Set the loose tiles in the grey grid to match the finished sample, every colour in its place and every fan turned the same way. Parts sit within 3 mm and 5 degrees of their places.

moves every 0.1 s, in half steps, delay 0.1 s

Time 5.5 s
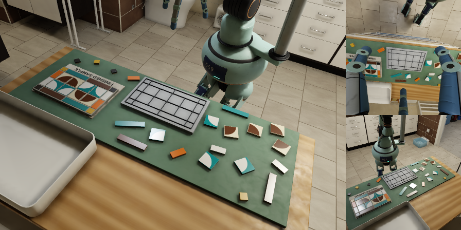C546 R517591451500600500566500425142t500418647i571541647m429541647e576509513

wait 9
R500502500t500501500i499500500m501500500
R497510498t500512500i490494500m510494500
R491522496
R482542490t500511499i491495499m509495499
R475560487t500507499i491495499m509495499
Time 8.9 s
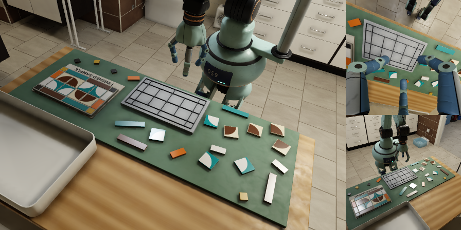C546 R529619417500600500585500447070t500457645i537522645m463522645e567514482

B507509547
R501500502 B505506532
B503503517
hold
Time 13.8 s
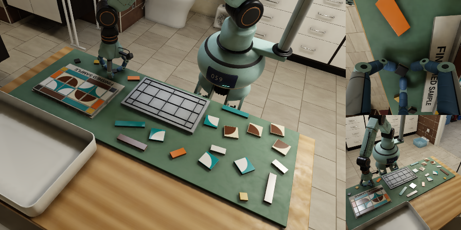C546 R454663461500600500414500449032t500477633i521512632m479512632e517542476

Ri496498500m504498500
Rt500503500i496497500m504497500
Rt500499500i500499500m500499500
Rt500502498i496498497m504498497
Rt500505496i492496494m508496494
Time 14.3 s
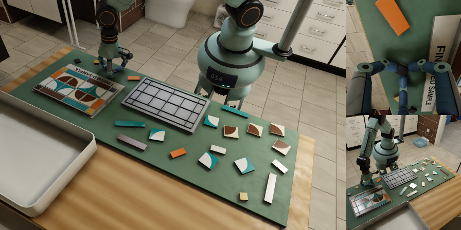C546 R454663461500600500414500449025t500479633i518510633m482510633e517542476

Rt500508495i489495493m511494493
Ri490495494m510495494
Rt500506497i491495495
hold
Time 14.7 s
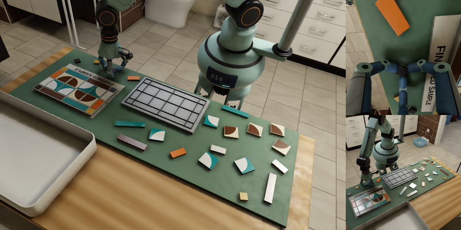C546 R454663461500600500414500449022t500481631i517509631m483509631e517542476

hold
R500496500
R500490500
R500480500
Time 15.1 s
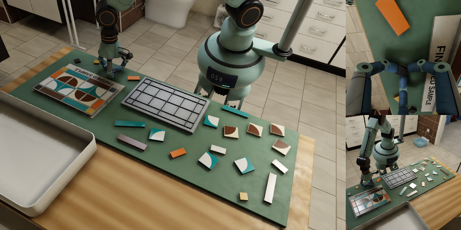C546 R454662461500600500414500449022t500481631i517509631m483509631e518542476

R502474499
R513466494500498500500
R528462488498494501500
R555468475497488499500
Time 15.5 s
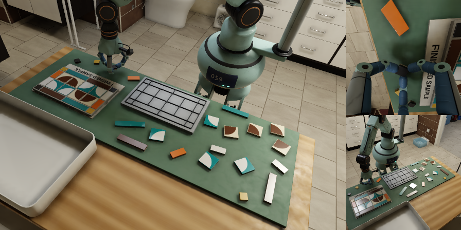C546 R456656460500600500415500448022t500481631i517509631m483509631e523537477

R581482464496482498500
R599492455493480497500
R610498449493480497500
R614500449493478497500
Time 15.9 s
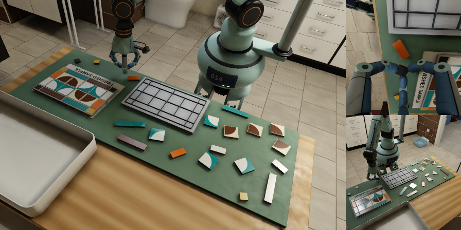C546 R475653452501600496422498437022t500481631i517509631m483509631e535528475

R614500449492478498500
R617500449492478498500
R616500448492478498500
R614500449492480498500
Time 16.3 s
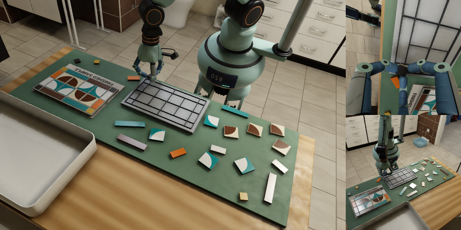C546 R497653442502600492432496427022t500481631i517509631m484509631e545523473

R614502449492480498500
R613500447492478498500
R615500446492478498500
R604500452493480500500
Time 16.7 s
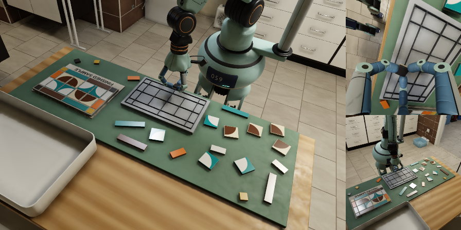C546 R522653431504599487444491417022t500481631i517509631m484509631e557519472

R593502460493480500500
R565510472494486499500
R537516480496492498500
R517512490
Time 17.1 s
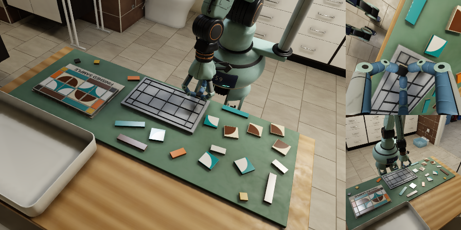C546 R541654423505599484456487411022t500481631i517509631m484509631e563517471

R505504497499498498500i490496494
hold
hold
R501510497500498500500
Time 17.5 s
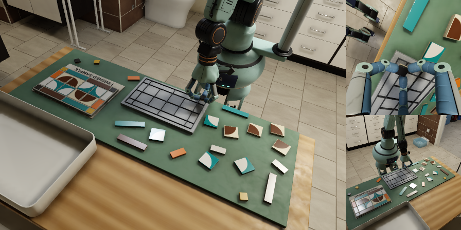C546 R544655421506598483457487410022t500481631i517509631m483509631e563518469

R502518496
R502516496500498500500
R501510497
R499504503
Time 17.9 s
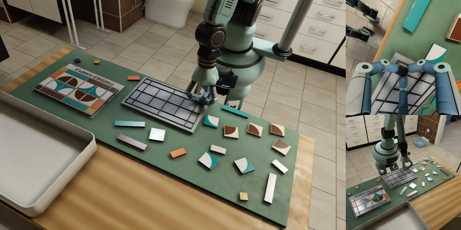C546 R544658421506598483459487410022t500481631i517509631m483509631e562520466

hold
R499500506
R499500506501500502500
R499502503512500504500
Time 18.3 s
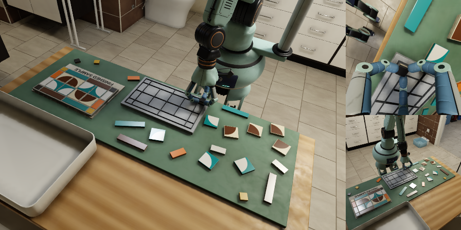C546 R544658422506598483459487410022t500481631i517509631m483509631e562520467

R501504497526500508500
R500504496528500511500
R498502497517500508500
Rt500505498
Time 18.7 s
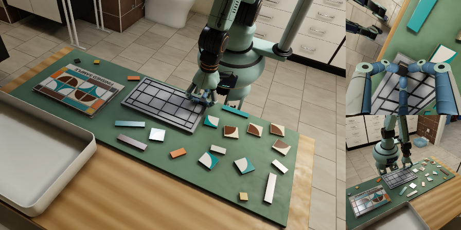C546 R544659422501600497459498409022t500481631i517510631m483509631e563521463

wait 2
Rt500503498i493497496m507497496
Rt500501499i498499499m502499499
Rt500498500i501501500m499501500
Rt500496500i503502500m497502500
Rt500493500i506503500m494504500
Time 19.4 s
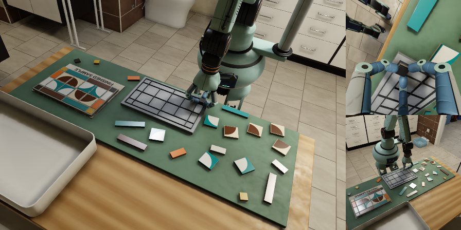C546 R544659421500600500459500409025t500479631i518510632m482510632e563521462

Rt500493501i507504501m493504501
Ri507504501m493504501
Rt500498501i506504501m494503501
Ri502501500m495503501
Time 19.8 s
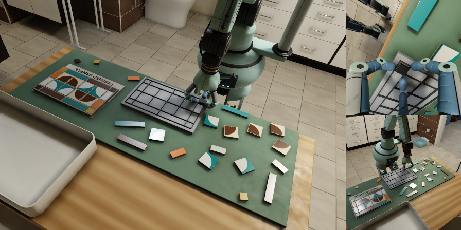C546 R544659422500600500459499409040t500472632i525514632m477513631e563521462

Ri499500500
R500500500i498499500m497502502
R500498500
R500494500m499501502
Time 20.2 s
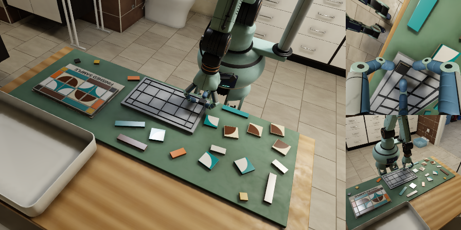C546 R544659422500600500459499409043t500472633i525515632m474515632e563521463

R500486500
R500480500m502499500
Rm503498499
R500496500
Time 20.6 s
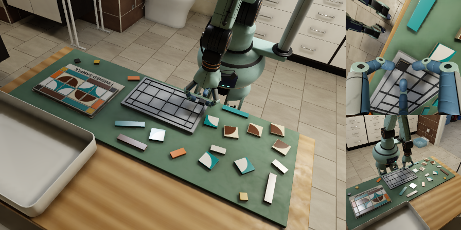C546 R544656422500600499459499409042t500472633i524514632m473516633e564520465

hold
hold
R508494490500502500500t500498500i502501500m498501500
R520490476500506500500
R542492453500512500500t500498500
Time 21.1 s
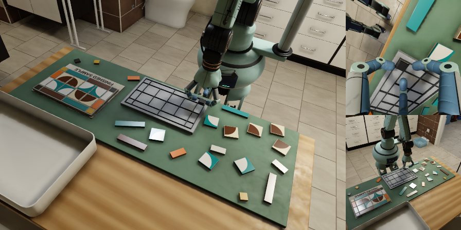C546 R544655421500600499459499409041t500471633i525514632m475514633e565520465

R559498431500516500500
R572500416500516500500
R581502406500518500500
R585500401499520498500
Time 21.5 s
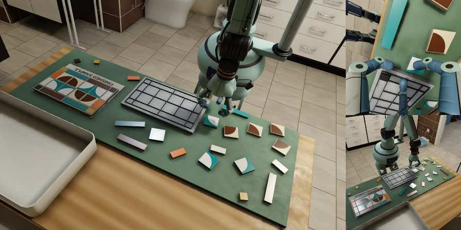C546 R558654404499600500448500415045t500470633i526515632m473515633e570524456

R586500400499518498500
R586500400499518498500
R585500401499520498500
R583500402499520498500
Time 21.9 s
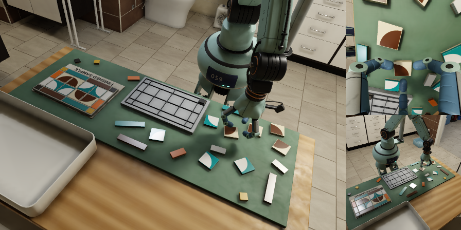C546 R577654383499600501436500423045t500470633i526515632m473515633e578532444

R582502405497518499500
R578502410497518499500
R567504421499516498500
R545518444499512498500
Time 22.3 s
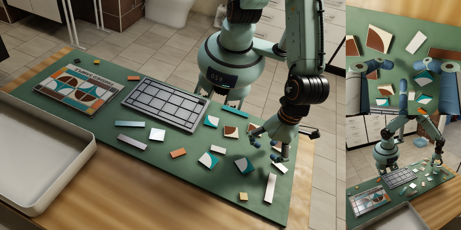C546 R593654365499600501427500432045t500470633i526515632m473515633e584541435

R528528466497508499500
R512520485
hold
hold
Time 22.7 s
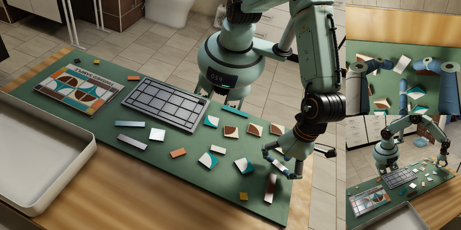C546 R600658357499600500423500437045t500470633i526515632m473515633e588549429

R500500500
R500502500
R499514498500502500500
R498526497500504500500
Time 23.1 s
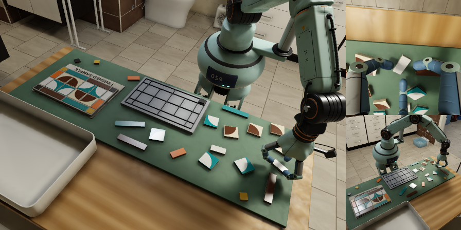C546 R600659357500600500422500437045t500470633i526515632m473515633e588549428

R498524497500504500500
R499516498
R500506500
hold
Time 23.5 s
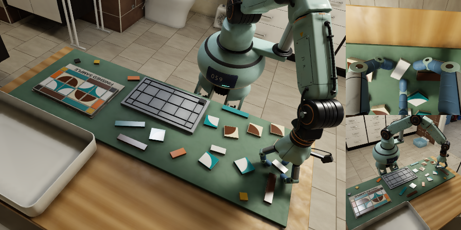C546 R600663356500600500421500439045t500470633i526515632m473515633e588551427

hold
hold
R500502500
R500504500
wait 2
R500500500t500503500i496498500m504498500
R500496500
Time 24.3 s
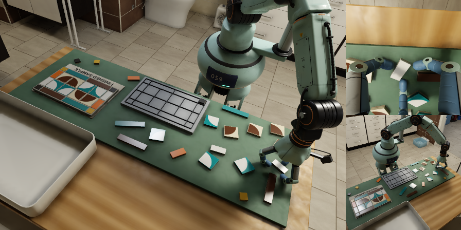C546 R600663356500600500421500439045t500470632i526515632m473515632e588551427

Rt500506500i496498500m504498500
Rt500505500i496498500m504498500
Rt500504500i496498500m504498500
Rt500503500i496497500m504498500
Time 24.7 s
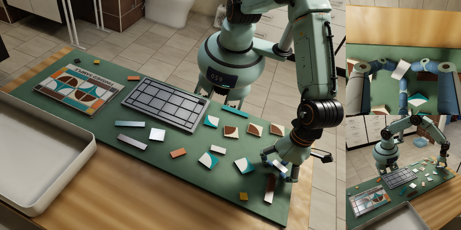C546 R600663356500600500421500439033t500476633i521513632m479513633e588551427

Rt500498500i496497500m504497500
Ri501500500m504497500
Rm504497500
Rt500502499i498499499m501499499
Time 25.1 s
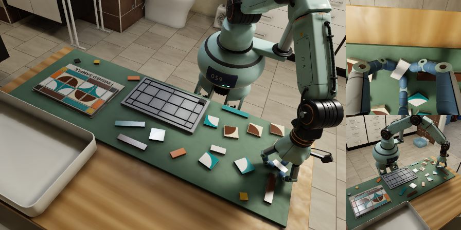C546 R600663356500600500421500439030t500474633i519511633m482511633e588551427

Rt500505498i495497497m503498497
Rt500507497i492495496m505497495
Rm506496496
Rt500506498i495496498
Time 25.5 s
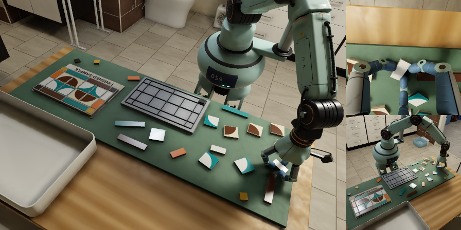C546 R600663356500600500421500439025t500476632i515510631m485511631e588551427

Rm504495498
hold
Rt500506497m502495498
hold
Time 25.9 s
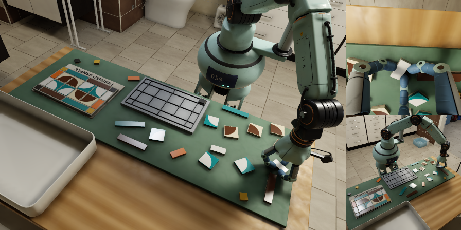C546 R600663356500600500421500439023t500476632i514510631m486510631e588551427

R500496500
R501490502
R501480502i498495498m501495498
R497474502
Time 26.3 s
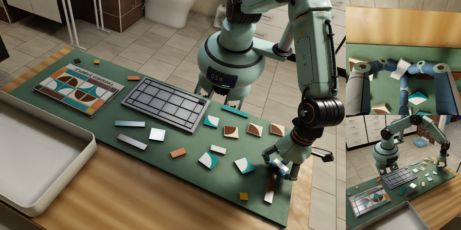C546 R600661356500600500421500439023t500476632i514511631m486510631e588550427

R489466509500506500500
R478462521499514498500
R455466542499526498500
R434478561499536498500
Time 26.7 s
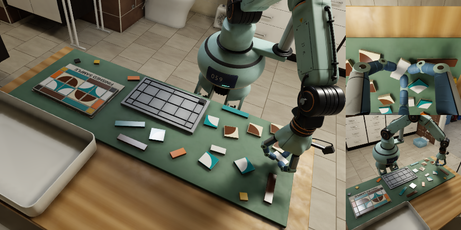C546 R595654361500600499415500447023t500476632i514510631m486510631e585542433

R421490577496542498500i499495498m500494499
R411496585496544498500
R410498586498544497500
R406500588498546497500
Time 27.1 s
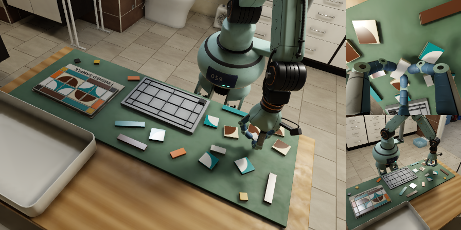C546 R579652376502600496404501473023t500476632i514510631m486510631e578533442

R407500590498544497500
R409500589498544497500
R408500587498544497500i500494498
R410500586500544496500
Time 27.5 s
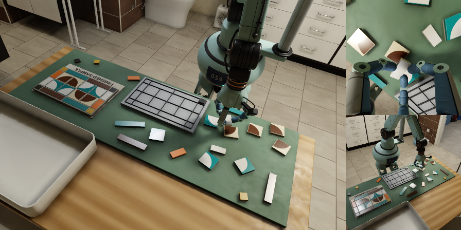C546 R556652398504600492401504511023t500476632i514510631m486509631e567523458

R417500579500542496500
R429502567500540496500
R448510549501530497500
R470518528502518499500
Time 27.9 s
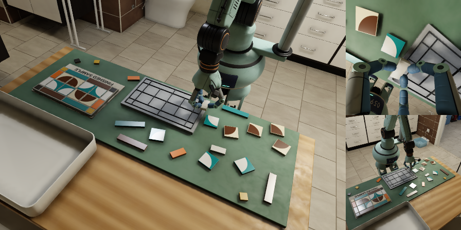C546 R541652411505599490408508537023t500476632i514510631m486509631e563521464

R487514513500508500500
hold
hold
Rt500507496i501494499
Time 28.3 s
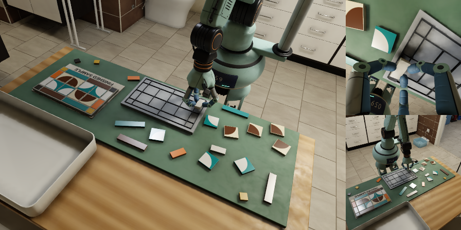C546 R539655414505599490410509542023t500476632i514510631m486509631e561521464

R499502498
R498510497
R496520498502500499500
R499518498
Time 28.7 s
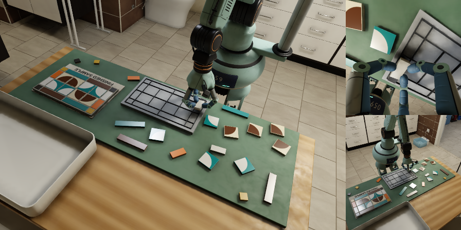C546 R538657414505599490410509542023t500476632i515509632m486509631e560522462

R499512498
R499504503
Rt500506498i496497497m503497497
R499500506
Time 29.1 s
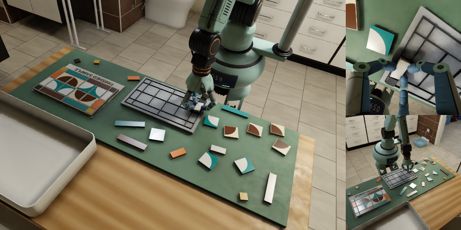C546 R538658414505599490410509542023t500476632i515509632m486509631e559523461

R499500506
R499502503509500504500
R500504500521500508500
hold
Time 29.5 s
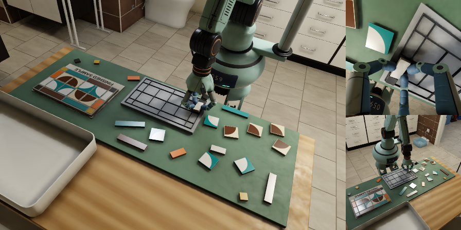C546 R538659414503600495410505543021t500475633i513509630m488509630e559523461

R498502501507500503500
R498500501501500502500
hold
hold
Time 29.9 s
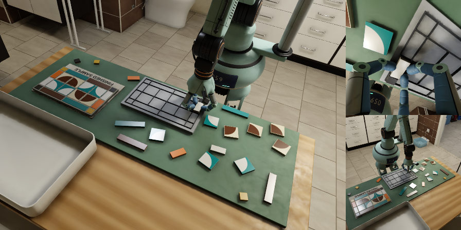C546 R538659414501600500410501543021t500475633i512509630m488509630e560524459

R500500500
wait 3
Rm501497499
R498500501t500502499i499499500m500499500
R498502504t500499500i501500500m499500500
Rt500497500i503502500m497502500
Rt500495500i505503500m495503500
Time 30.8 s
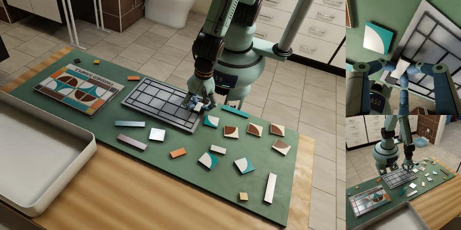C546 R538659414501600500410501543022t500474633i512509630m488509630e560524459

Rt500491501i511506501m489506501
Rt500492501i511505502m489505502
Rm491503502
Rt500502499i505501501
